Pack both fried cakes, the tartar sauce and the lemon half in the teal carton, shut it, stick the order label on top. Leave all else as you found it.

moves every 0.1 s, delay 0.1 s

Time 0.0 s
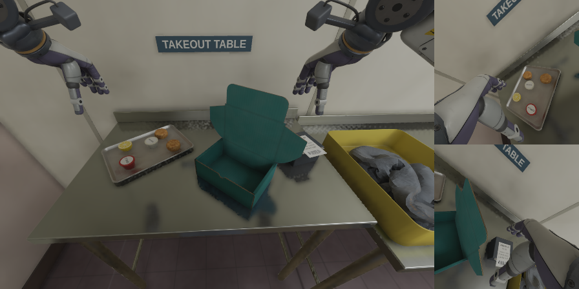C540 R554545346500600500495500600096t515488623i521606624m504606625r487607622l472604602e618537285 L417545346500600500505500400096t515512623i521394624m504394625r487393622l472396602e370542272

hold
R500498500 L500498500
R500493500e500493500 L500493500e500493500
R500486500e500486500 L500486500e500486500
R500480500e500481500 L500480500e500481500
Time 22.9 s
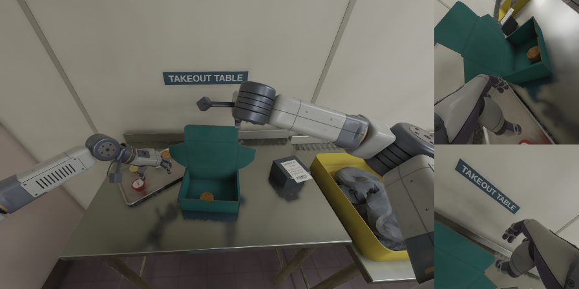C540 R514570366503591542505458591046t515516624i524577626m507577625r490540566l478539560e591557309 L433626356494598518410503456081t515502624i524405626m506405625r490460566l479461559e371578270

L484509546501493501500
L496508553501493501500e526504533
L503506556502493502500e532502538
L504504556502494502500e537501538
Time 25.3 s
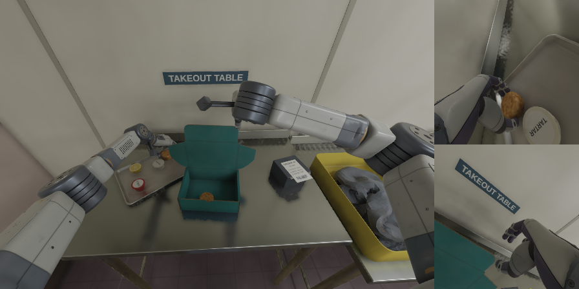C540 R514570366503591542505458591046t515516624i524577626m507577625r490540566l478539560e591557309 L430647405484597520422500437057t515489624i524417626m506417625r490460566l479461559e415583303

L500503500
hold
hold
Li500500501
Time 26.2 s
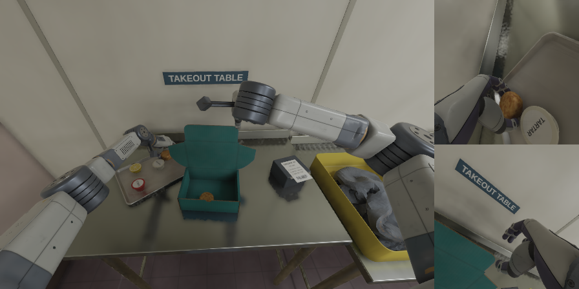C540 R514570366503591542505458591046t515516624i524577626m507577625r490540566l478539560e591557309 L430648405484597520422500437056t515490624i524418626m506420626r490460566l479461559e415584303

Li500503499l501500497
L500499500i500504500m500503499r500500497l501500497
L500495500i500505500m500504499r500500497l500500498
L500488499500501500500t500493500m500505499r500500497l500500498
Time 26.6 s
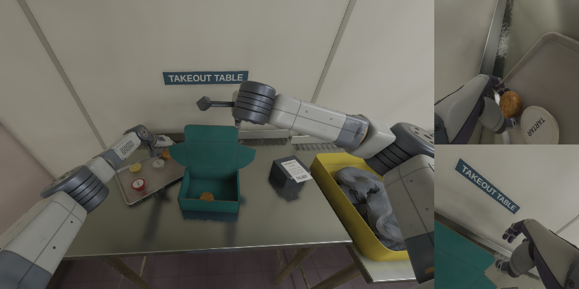C540 R514570366503591542505458591046t515516624i524577626m507577625r490540566l478539560e591557309 L430648405484597520422500437053t515487624i524418625m506419625r490460563l479461556e415584303

L499478495501503500500r500500497l500500498
L497471488501505499500
L495469475501509498500t500492500m500504500r500499498l500499498e455494480
L493471463502514497500e448495471
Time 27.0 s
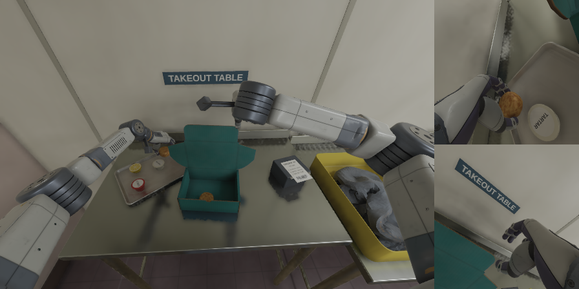C540 R514570366503591542505458591046t515516624i524577626m507577625r490540566l478539560e591557309 L430638402486596522419501442052t515487624i524419625m506420625r490460560l479461554e407582300

L493479452503516497500
L494485446503516497500i500504500m500505499r500499499l500499499
L497490444503516497500
L502493446503516498500
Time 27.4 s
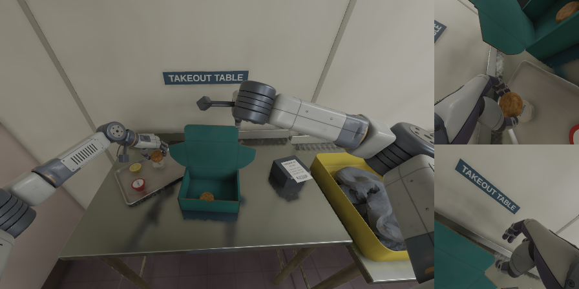C540 R514569366503591542505458591046t515516624i524577626m507577625r490540566l478539560e591557309 L428629378496595530407507465050t515486625i524420625m506421625r490459558l478459552e381582281

L511494448502515498500e474498468
L521493453502514499500t500492499i500504500r500499499e481495476
L534491463501513499500
L544490473501512500500
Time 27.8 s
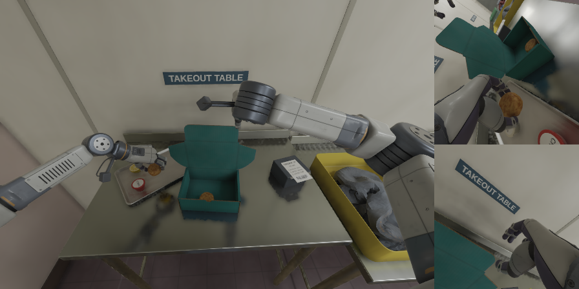C540 R514569366503591542505458591046t515516624i524577626m507577625r490540566l478539560e591557309 L434626360503594534402509483049t515486625i524421626m506422625r490458557l478459552e373581271

L551491483500511500500
L554493490500511501500
L556496495499509502500
L556498498498508502500e528501532
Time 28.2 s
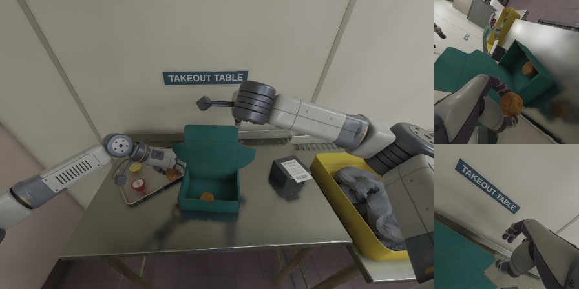C540 R514569366503591542505458591046t515516624i524577626m507577625r490540566l478539560e591557309 L460623353507594533400507501048t515485624i524422626m506422625r490458557l478459552e379583279

L556500501498507502500t500492499i499504499m500505499
L556502504498506503500
L554505505497505504500
L551505506497504503500
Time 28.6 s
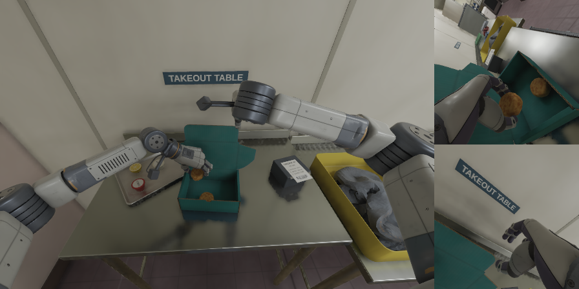C540 R514569366503591542505458591046t515516624i524577626m507577625r490540566l478539560e591557309 L484624354505596528401503510046t515484624i523423625m506423625r490458557l478459552e396584293

L538504505498503502500
L524503503499502502500
L510501501
L503500500500500500500
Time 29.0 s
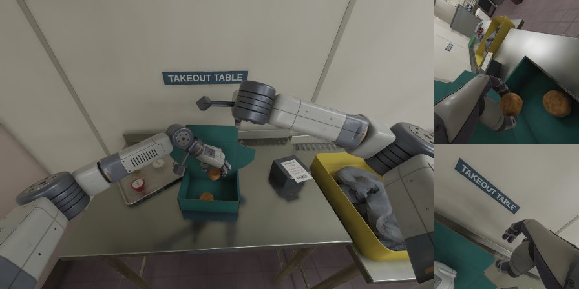C540 R513569366503591542505458591046t515516624i524577626m507577625r490540566l478539560e591557309 L496625355503597526401500513045t515483624i523423625m506423625r490458557l478459552e406584299

hold
hold
L499505500
L499512500
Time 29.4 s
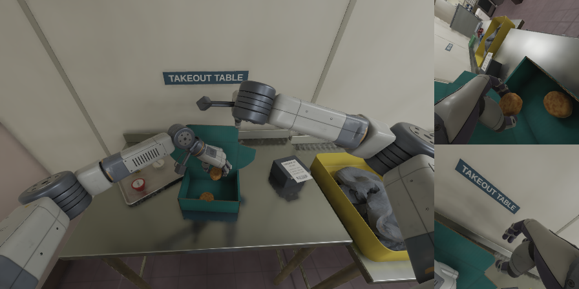C540 R514569366503591542505458591046t515516624i524577626m507577625r490540566l478539560e591557309 L496626356503597526401500513044t515483624i523423625m506423625r490458557l478459552e407585299

L500524501500499500500e501508497
L500532501e502511496
L500535500
L500532500
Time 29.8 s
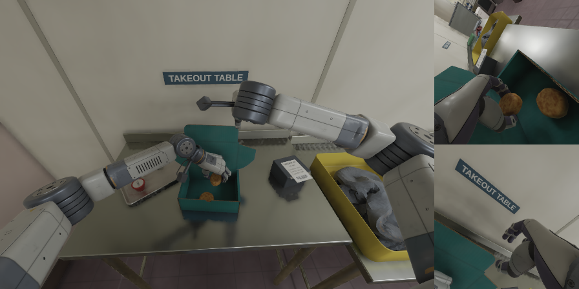C540 R514569366503591542505458591046t515516624i524577626m507577625r490540566l478539560e591557309 L495637356503597526401500512044t515482624i523423625m506424625r490458557l478459552e407588298

L500525500
L500518500
L500511500
L500506499t500494499i501504500m500504500
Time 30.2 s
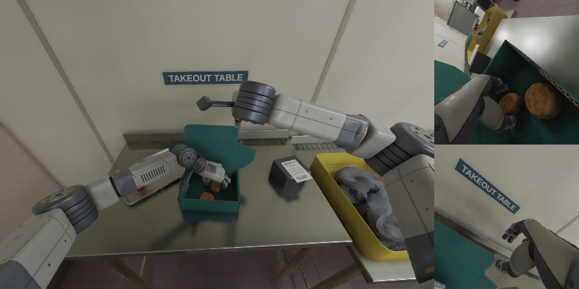C540 R514570366503591542505458591046t515516624i524577626m507577625r490540566l478539560e591557309 L495647356503597526401500512043t515482624i523423625m506424625r490458557l478459552e409594296

hold
hold
L500500500
hold
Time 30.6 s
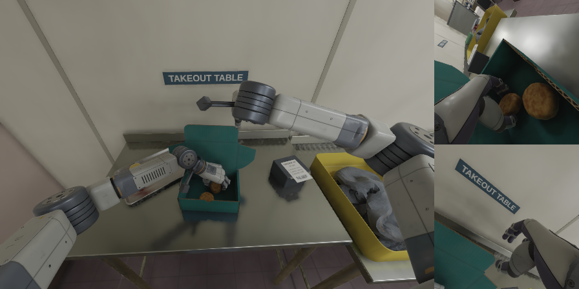C540 R514570366503591542505458591046t515516624i524577626m507577625r490540566l478539560e591557309 L495648356503597526401500512043t514482624i524424625m507425625r490458557l478459552e409594296

hold
Lt500497500i500501500m500501500
L500500500t501500500i500499500m500499500
Lt500502500i500498500m500498500
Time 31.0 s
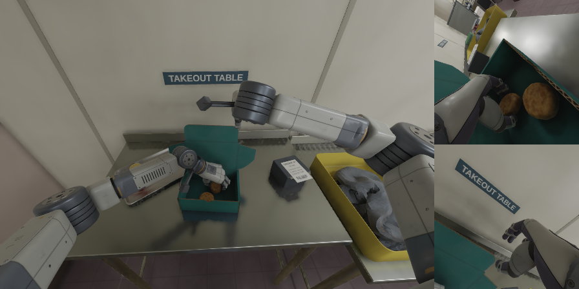C540 R514570366503591542505458591046t515516624i524577626m507577625r490540566l478539560e591557309 L496648356503597526401500512043t514483624i524424625m507424626r490458557l478459552e409594296

L500500500t500504500i500496500m500496500
Lt500510500i500490500m500489500r500500502l500500502
L500498500t500517500i500485500m500484500
L500492500t500513500m500488500r500502506l501503503
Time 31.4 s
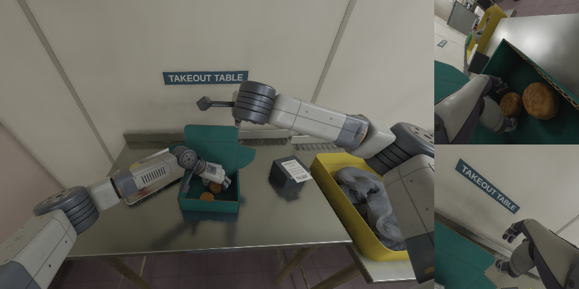C540 R514570366503591542505458591046t515516624i524577626m507577625r490540566l478539560e591557309 L496647356503597526401500512066t514493624i524412625m507413626r490458559l478459553e409594296

L500485500t500506500l501502503
L500473500i500499500r500500504l501501503
L498463500r500500502
L492460499499498500500r500500502l500500502e487479503
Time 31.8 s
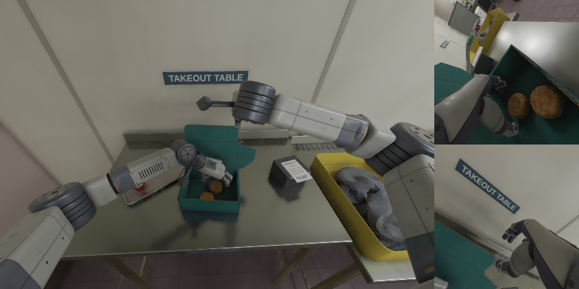C540 R514570366503591542505458591046t515516624i524577626m507577625r490540566l478539560e591557309 L495636356503596526401500512077t514500624i524407625m507407626r490459564l479461557e407589298

L482465496499496500500l500500502
L468474494500494500500r500500501
L455484493500492500500l500500501
L447494493500492500500
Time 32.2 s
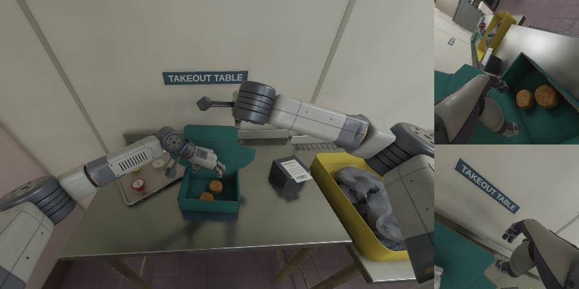C540 R513570366503591542505458591046t515516624i524577626m507577625r490540566l478539560e591557309 L482625354501597526400500503077t514500624i524407625m507407626r490460565l479461559e395583293

L445500494500493500500
L444501497500494500500
L445501500501495499500e468491471
L446502504501496499500e473492473
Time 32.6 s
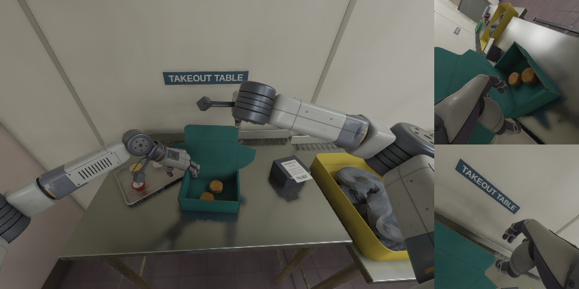C540 R514570366503591542505458591046t515516624i524577626m507577625r490540566l478539560e591557309 L461625352499596527400501495077t514500624i524407625m507407626r490460566l478461559e383582283

L445504508501496499500e479496475
R500500500 L448507513501496499500e487499483
L451509521501496500500e494500491
L460513531500495500500e504503504
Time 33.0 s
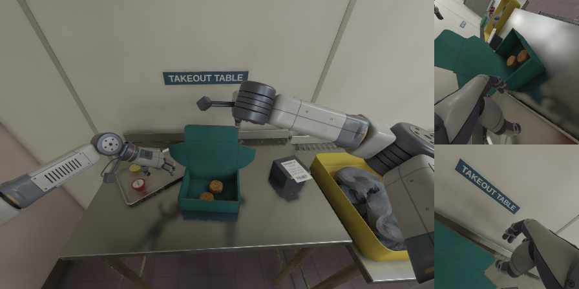C540 R514569366503591542505458591046t515516624i524577626m507577625r490540566l478539560e591557309 L438627356499596529401503488077t514500624i524407625m507407626r490460566l478461559e374580273

L469514539499495500500
L480512547499494501500
L491510550499494501500
L498510545499494502500
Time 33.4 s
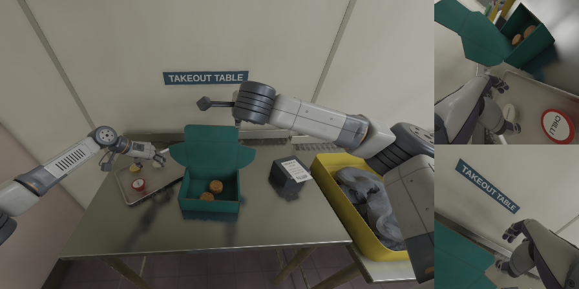C540 R514570366503591542505458591046t515516624i524577626m507577625r490540566l478539560e591557309 L425632374497596527402503480077t514500624i524407625m507407626r490460566l478461559e379582279

L502511535499494502500
L503507521
L502504508500498501500
L500501502
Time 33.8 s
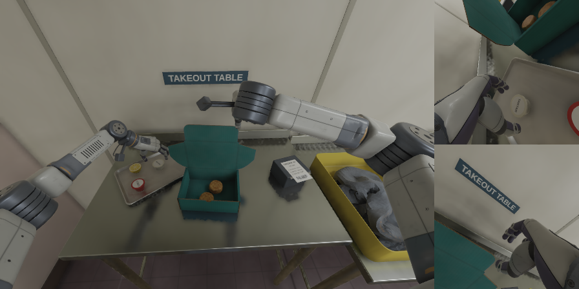C540 R514570366503591542505458591046t515516624i524577626m507577625r490540566l478539560e591557309 L425636386494597525404501474077t514500624i524407625m507407626r490460566l478461559e392583291

hold
hold
hold
L501505500t501494500i500506500m500506500
L501510500t501488500i500512500m500512500
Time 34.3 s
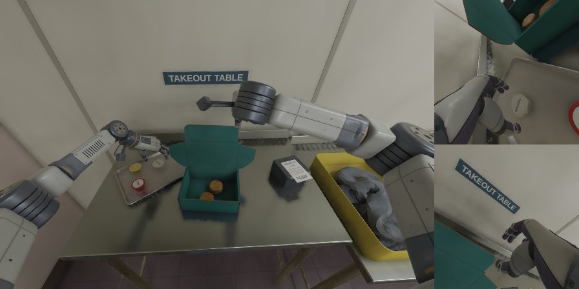C540 R514570366503591542505458591046t515516624i524577626m507577625r490540566l478539560e591557309 L425636386493597525404500473077t514499624i524407625m507407626r490460566l478461559e393583291

L501516500500501500500t500488500i500512500m500512500
L500520500t500497500i500501500m500501499
L501520500t500493500i499503500m500503499r500500498l500499498
L500516500t500501500i500501500m500501500r500500501l500500501
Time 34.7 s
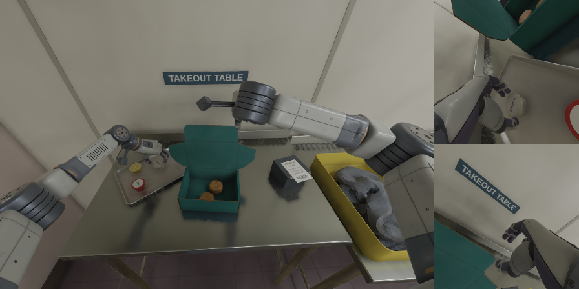C540 R514570366503591542505458591046t515516624i524577626m507577625r490540566l478539560e591557309 L425644386494597525403500474056t515489624i524417625m507417625r490460565l478461559e395586292

L500509500t500496500i500504500m500505500r499500500l501500500e502500501
L500505500t500495500i500505500m500505500r500500497l501500498
Lt500494500m500505500r500500497
Lt500501500i500499500m500499500r500500502l500500501
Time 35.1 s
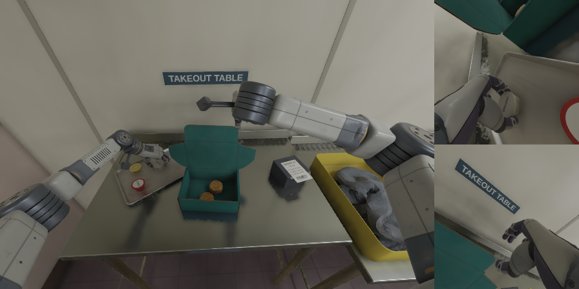C540 R514570366503591542505458591046t515516624i524577626m507577625r490540566l478539560e591557309 L425647387494597525403500474048t515485624i524421625m507422625r490460565l479461558e396587292

Li500498500r500500502l500500502
Lr500500502
Lt500495500i500505500m500505500r500500501l500500501
Lm500505500
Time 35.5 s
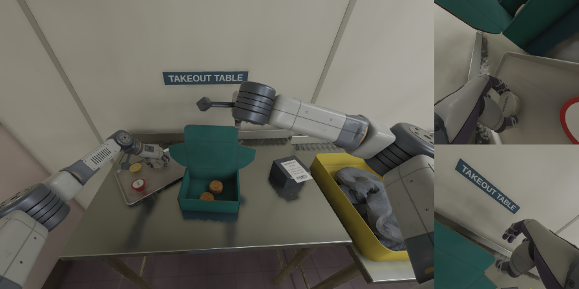C540 R514570366503591542505458591046t515516624i524577626m507577625r490540566l478539560e591557309 L425648387494597525403500474049t515485624i524421625m507421625r490460565l479461559e396587292

Lt500495500i500505500m500505500
Lt500497500i500501500m500501500
Lt500493499i499503499m500502499r500500497l500500498
Lt500492499l501500497
Lt500492499i500504499m500504499r500500497
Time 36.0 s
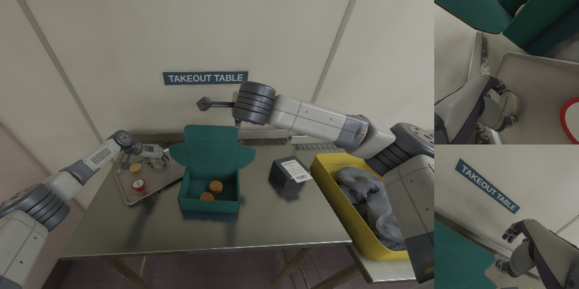C540 R514570366503591542505458591046t515516624i524577626m507577625r490540566l478539560e591557309 L425648387494597525403500474043t515482624i524424625m507424625r490460564l478461558e396587292

L500495500r500500497l501499497
L500489499t501493499r500500497
L501479496500498500500r500500497l500500498
L501470490501496499500r500500497l500500498
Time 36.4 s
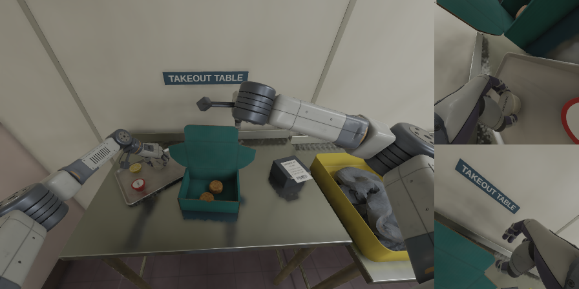C540 R514570366503591542505458591046t515516624i524577626m507577625r490540566l478539560e591557309 L425644386494597525403500474042t515482624i524424625m507424625r490460561l479460555e393585291

L502468477502494499500
L504472464502492498500
L508481453502490498500r499499499l500499499e459490460
L514488449502490498500e464489460
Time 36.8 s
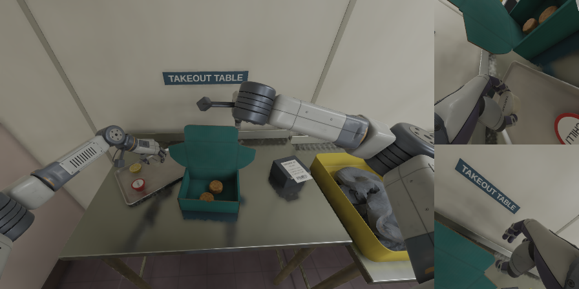C540 R514570366503591542505458591046t515516624i524577626m507577625r490540566l478539560e591557309 L426633377492596527406502466042t515482624i524424625m507424625r490460559l479460553e382583282

L524490453501489498500
L534488461500489498500r500498499
L544487473499488499500
L550486483499487500500
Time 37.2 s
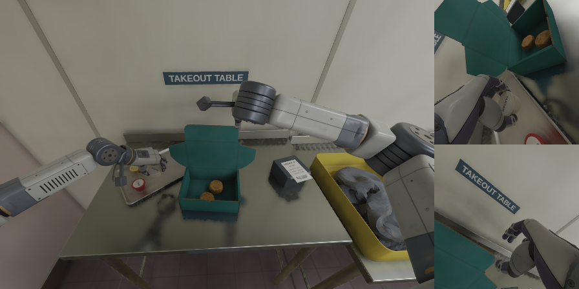C540 R514569366503591542505458591046t515516624i524577626m507577625r490540566l478539560e591557309 L436628358490595528413505451042t515482624i524424625m507424625r490459558l478459552e371578269

L554489491498487500500
L556494495497486501500
L554499498497486501500
L549503501497487501500
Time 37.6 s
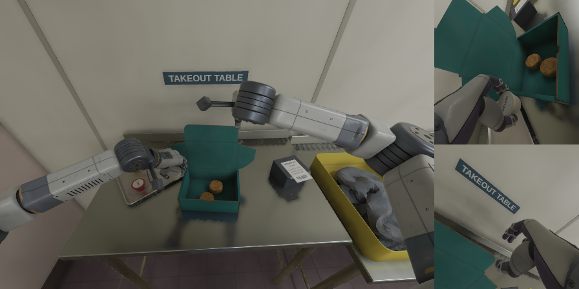C540 R514570366503591542505458591046t515516624i524577626m507577625r490540566l478539560e591557309 L461623352483596522426502433042t515482624i524424625m507424625r490457557l478459552e384584283

L536505502498491500500
L522504502499494500500
L509502500
hold
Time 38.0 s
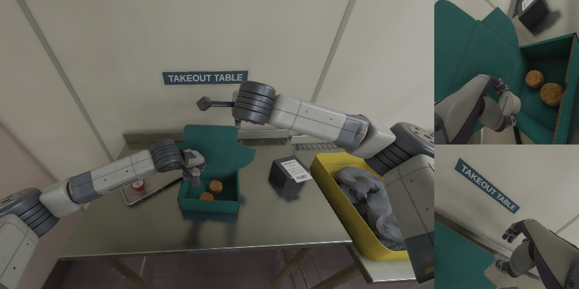C540 R513570366503591542505458591046t515516624i524577626m507577625r490540566l478539560e591557309 L474625353480597517435500424042t515482624i524424625m507424625r490457557l478459552e393587290

L500500500
hold
L501501500
L500506499
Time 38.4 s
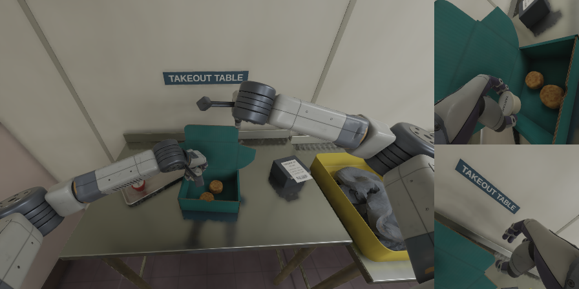C540 R514570366503591542505458591046t515516624i524577626m507577625r490540566l478539560e591557309 L475625353480597517435500424042t515482624i524424625m507424625r490457557l478459552e394588291

L500512499e500502499
L499523500500499500500
L499532500
L500536499
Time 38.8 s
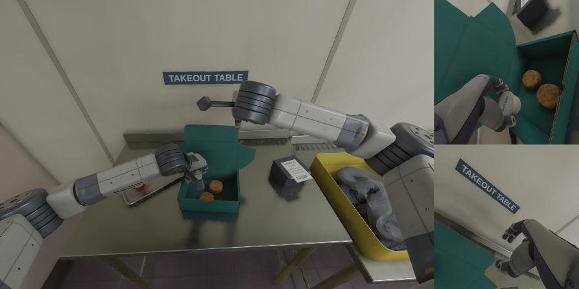C540 R514569366503591542505458591046t515516624i524577626m507577625r490540566l478539560e591557309 L475630353480597517436500423042t515482624i524424625m507424625r490457557l478459552e394589290

L501532500
L500525500
L500519500
L500512500
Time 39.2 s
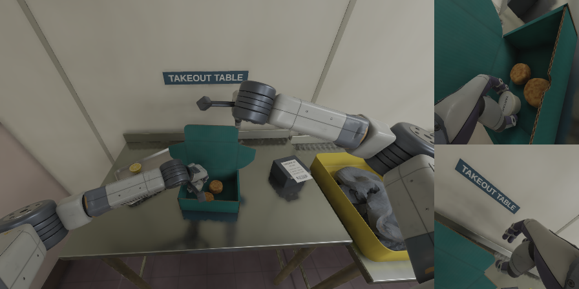C540 R514569366503591542505458591046t515516624i524577626m507577625r490540566l478539560e591557309 L475644352480597517436500423042t515482624i524424625m507424625r490457557l478459552e396596287

L500507499
hold
hold
hold
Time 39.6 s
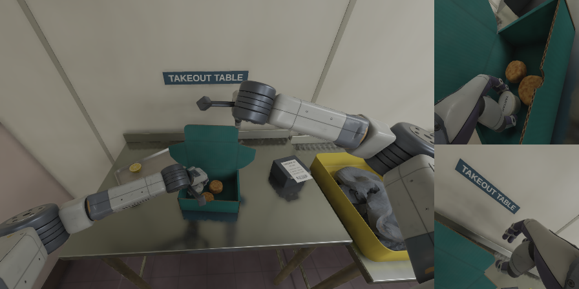C540 R514569366503591542505458591046t515516624i524577626m507577625r490540566l478539560e591557309 L475648352480597517436500423042t515482624i524424625m507424625r490457557l478459552e396597286

Lt500497500i499502500m500502500
L500499500t500501500i500501500m500501500
Lt500502500i500498500m500498500
L500499501t500504500i500496500m500496500
Lt500510500i500489500m500489500r500500502l500500502
L500497500t500515500i500486500m500486500r500502504l500500503
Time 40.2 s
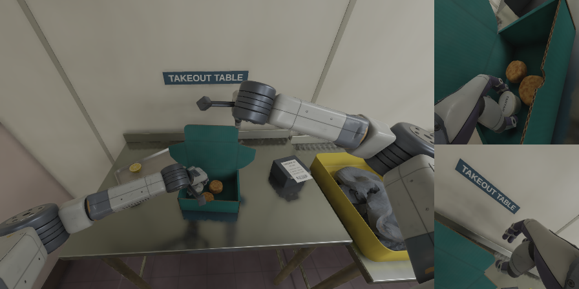C540 R514569366503591542505458591046t515516624i524577626m507577625r490540566l478539560e591557309 L475647353480597517436500423053t515487624i524419625m507419626r490457558l478459553e396597286

L500490500t500511500r500500504l500501503
L500480500t500506500r500502505l500500503
L499468500r500501505l500500502e496483507
L496461499499500500500l500500502
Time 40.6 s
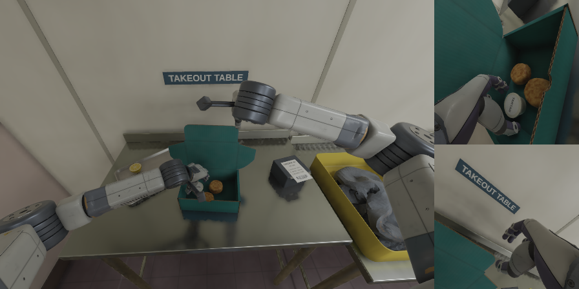C540 R514569366503591542505458591046t515516624i524577626m507577625r490540566l478539560e591557309 L475641352480597517436500423075t515498624i524408625m507408625r490459563l478459556e396595287

L487462497499500498500
L475470495498500497500
L460482494498500497500l501500501
L450494494498500496500
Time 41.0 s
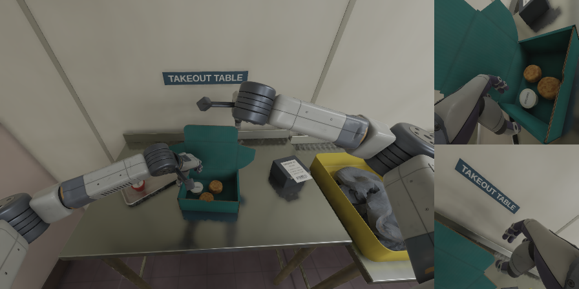C540 R514570366503591542505458591046t515516624i524577626m507577625r490540566l478539560e591557309 L467626351483597515436501423075t515499625i524408625m507408625r490460566l478460558e389588286

L445501495499499496500l500501501
L444502499499499496500l500501501
L447504507498499497500
L449505516498499497500e483486481
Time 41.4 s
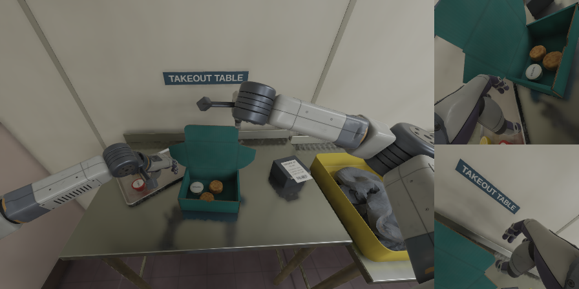C540 R514570366503591542505458591046t515516624i524577626m507577625r490540566l478539560e591557309 L444627350488598513437503423075t515499625i524408625m507408625r490460566l478461559e374583271

L451508524497500497500
L453509530497500497500
L456509534496499497500
L457509537496500497500
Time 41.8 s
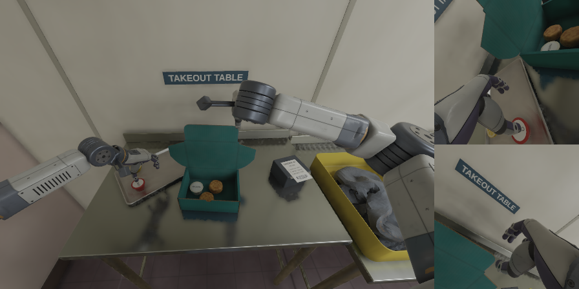C540 R514569366503591542505458591046t515516624i524577626m507577625r490540566l478539560e591557309 L420630362494600508438502422075t515499625i524408625m507408625r490460566l478461559e370579268

L459508537496500497500
L460507537496500497500
L466509531496500498500
L473511523497500498500
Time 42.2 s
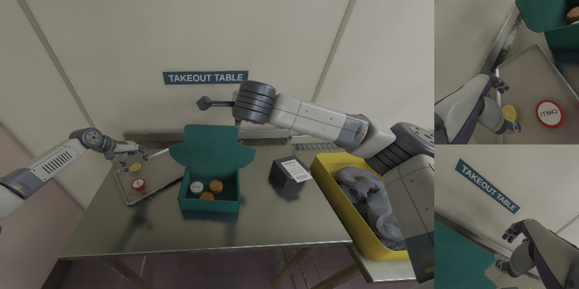C540 R514569366503591542505458591046t515516624i524577626m507577625r490540566l478539560e591557309 L404634377499600501437500422075t515499625i524408625m507408625r490460566l478461559e378581279

L484509513
L493504505
L498501501
hold
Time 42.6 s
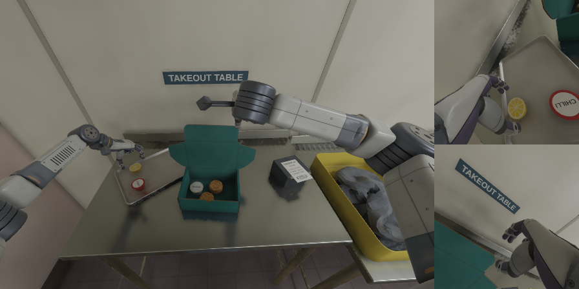C540 R514569366503591542505458591046t515516624i524577626m507577625r490540566l478539560e591557309 L399636380500600500437500422075t515499625i524408625m507408625r490460566l478461559e382581283

hold
hold
L499505500t500495500i500507500m500506500
L499510500t500499500i500502500m499501500
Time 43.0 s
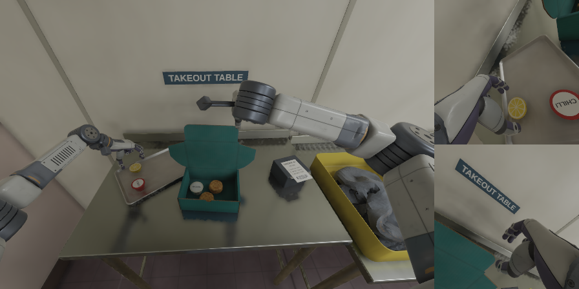C540 R514569366503591542505458591046t515516624i524577626m507577625r490540566l478539560e591557309 L399636380500600500437500422075t515499625i524409625m507408625r490460566l478461559e382581283

L500517500t500494500i499503500m499503499r500500499l501500499
L500521500t500496500i500505500m500505500r500500501l501500500
L500519500m500505500
L500515500t500496500i500505500m500505500r500500501
